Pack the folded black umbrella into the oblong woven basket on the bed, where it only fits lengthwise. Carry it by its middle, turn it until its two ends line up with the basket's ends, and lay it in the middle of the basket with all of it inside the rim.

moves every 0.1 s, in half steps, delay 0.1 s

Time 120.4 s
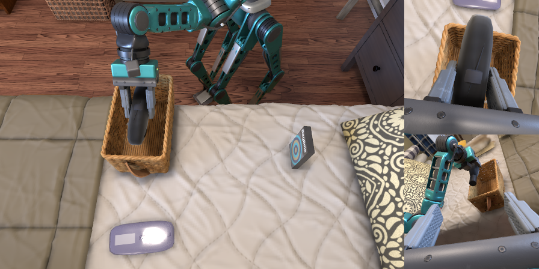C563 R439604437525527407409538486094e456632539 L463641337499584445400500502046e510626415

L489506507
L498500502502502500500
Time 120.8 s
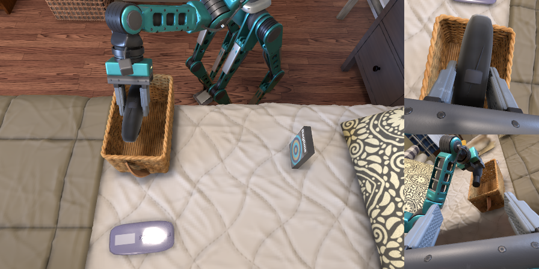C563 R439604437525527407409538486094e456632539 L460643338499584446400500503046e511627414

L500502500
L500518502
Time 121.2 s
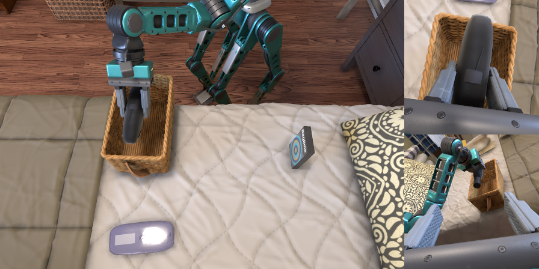C563 R439604437525527407409538486094e456632539 L460645338499584446400500503046e511627414

L500562500
L500566500
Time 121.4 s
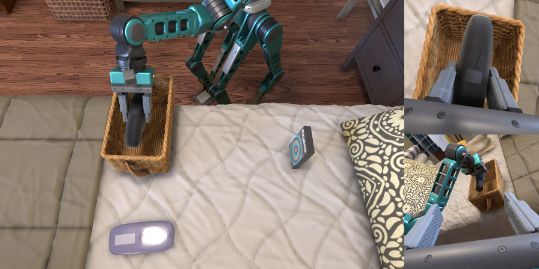C563 R439604437525527407409538486094e456632539 L460652338499584446400500502046e512629415

L500568502e520516502
L500568502e520516498
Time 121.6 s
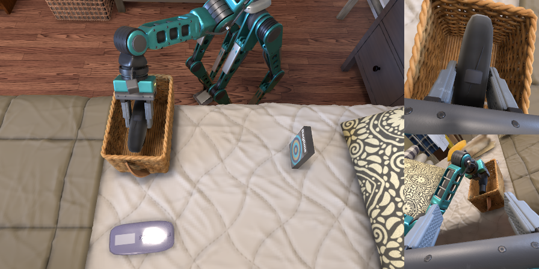C563 R439604437525527407409538486094e456632539 L460660338499584446400500502046e514630416

L502566500e516512498
L500562500
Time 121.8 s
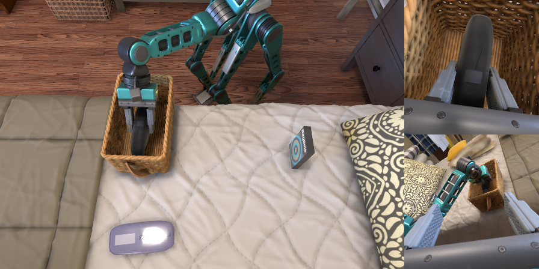C563 R439604437525527407409538486094e456632539 L460668338499584446400500502046e516632415

L500554502
L500540502
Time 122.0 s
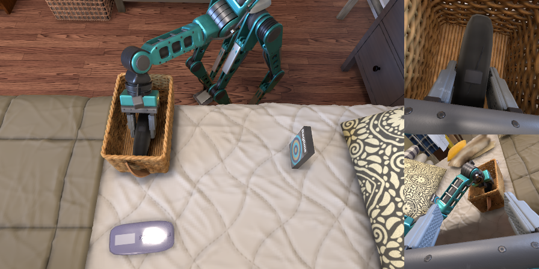C563 R439604437525527407409538486094e456632539 L460675338499584446400500502046e517633415

L500526500
L502520500
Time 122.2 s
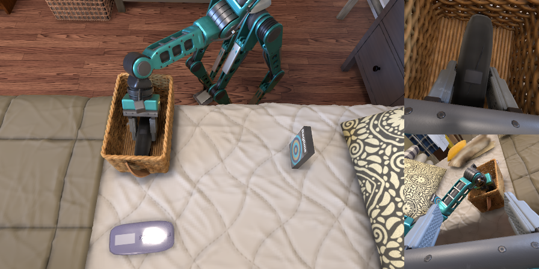C563 R439604437525527407409538486094e456632539 L460679338499584446400500502046e518633415

L502514500
L500506502
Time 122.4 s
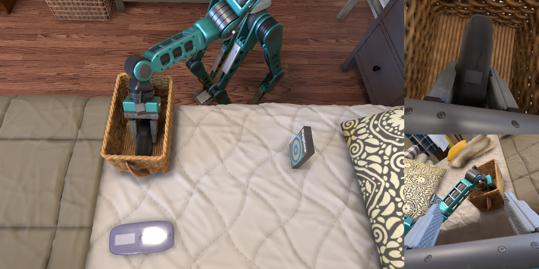C563 R439604437525527407409538486094e456632539 L460681338499584446400500503046e518633414

hold
hold
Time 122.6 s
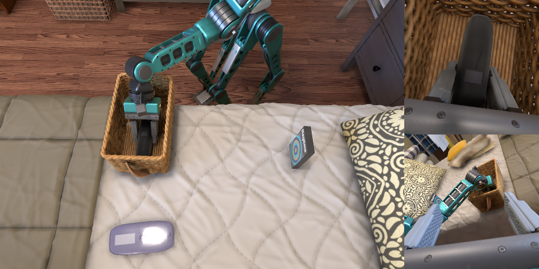C563 R439604437525527407409538486094e456632539 L460682338499584445400500502046e518633414

hold
L500500500500500500537
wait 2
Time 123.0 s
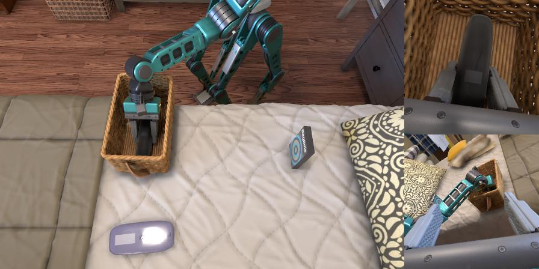C563 R439604437525527407409538486094e456632539 L460682338499584445400500502046e518633414

hold
hold
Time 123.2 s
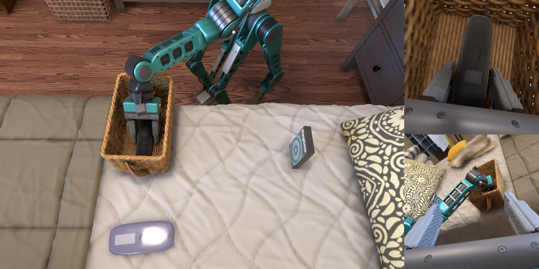C563 R439604437525527407409538486094e456632539 L460681338499584445400500503054e518633414

hold
hold
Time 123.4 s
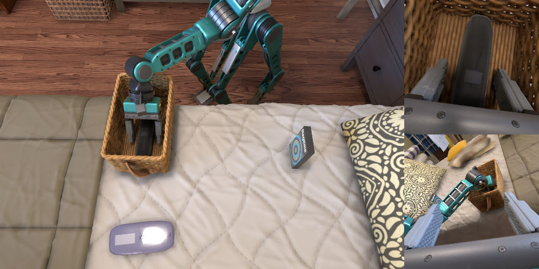C563 R439604437525527407409538486094e456632539 L460681338499584445400500502077e518633414

hold
L500492500
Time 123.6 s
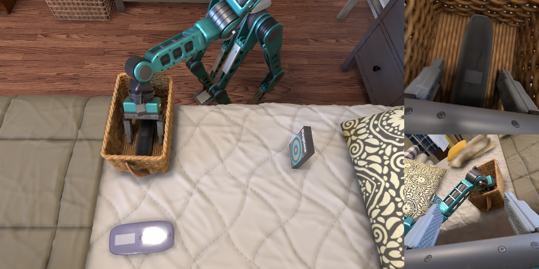C563 R439604437525527407409538486094e456632539 L460682338499584445400500502083e518633414

L500476500
L500454500
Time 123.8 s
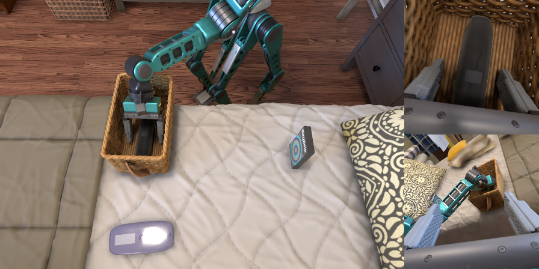C563 R439604437525527407409538486094e456632539 L460680338499584446400500503083e518633415

L500430500e494494503
L500412500e488490499
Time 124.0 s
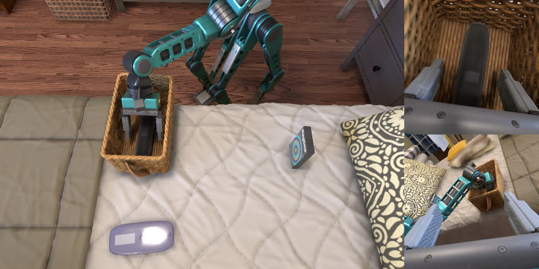C563 R439604437525527407409538486094e456632539 L460676338499584445400500503083e518633415

L500404500e482486498
L498402500498500500500e480484498
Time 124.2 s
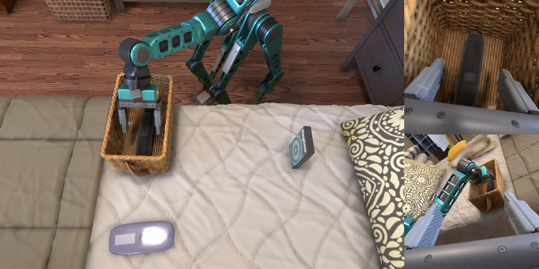C563 R439604437525527407409538486094e456632539 L460664338498584445400500502083e517632415

L500398498490498501500e482486498
L506400501482498500500e490492503
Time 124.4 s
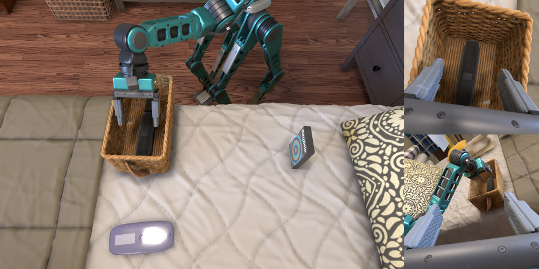C563 R439604437526527407409538486094e456632539 L460653338498583444400499503083e514630415

L519404512478500499500e507506507
L533416522476500499500e527522503
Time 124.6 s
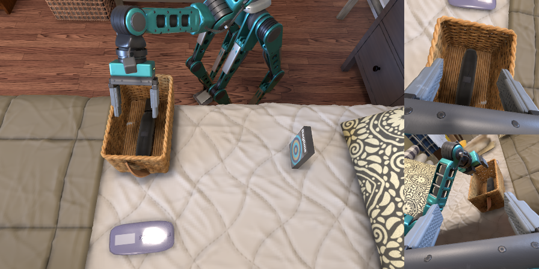C563 R439604437526527407409538486094e456632539 L461642339498578438400500502083e513630416

L546434535476500501500e540534514
L551454539480500500500e541532526
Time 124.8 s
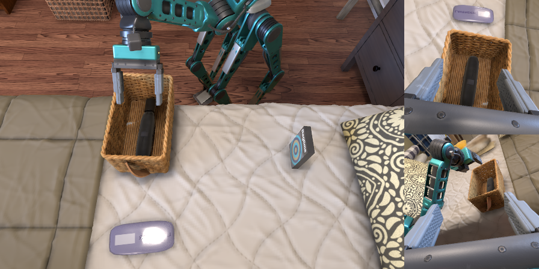C563 R439604437526527407409538486094e456632539 L466633342498572431400500502083e516632416

L542472533486500500500e531524525
L529488521492498499500
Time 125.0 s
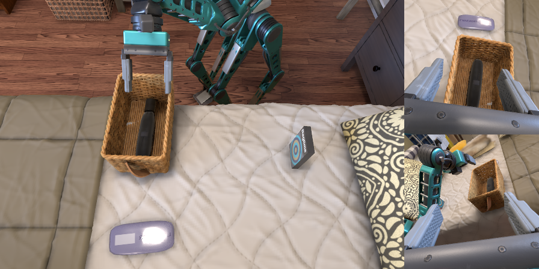C563 R439604437526527407409538486094e456632539 L470629345498568427400499503083e520635419

L513498509
hold
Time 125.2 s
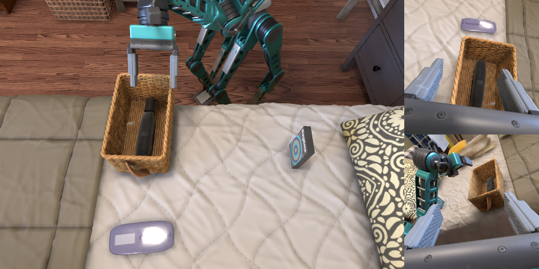C563 R439604437526527407409538486094e456632539 L473627348498566425400500502083e523637421

hold
hold
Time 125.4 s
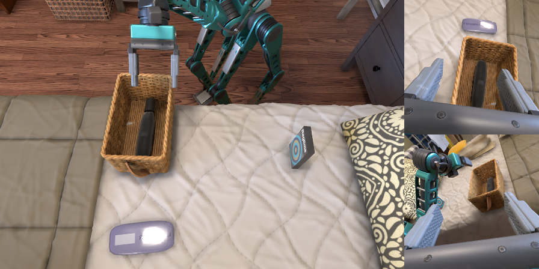C563 R439604437526527407409538486094e456632539 L474627348499565424400500502083e523637421

hold
hold
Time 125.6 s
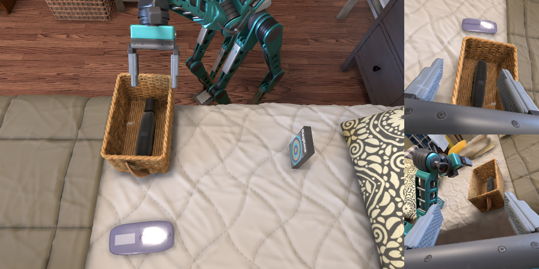C563 R439604437525527407409538486094e456632539 L474627348499565424400500502083e523637421

hold
hold
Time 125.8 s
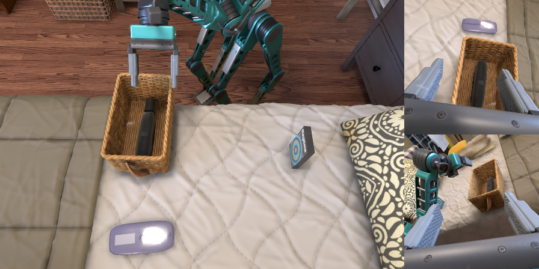C563 R439604437525527407409538486094e456632539 L474627348499565424400500502083e523637421

hold
hold
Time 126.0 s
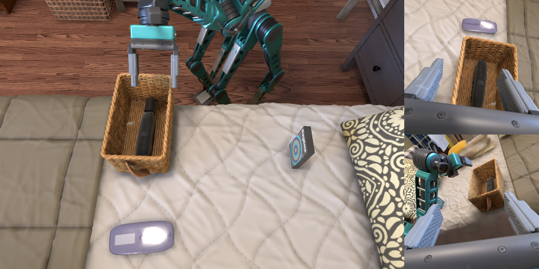C563 R439604437525527407409538486094e456632539 L474627348499565424400500502083e523637421

done
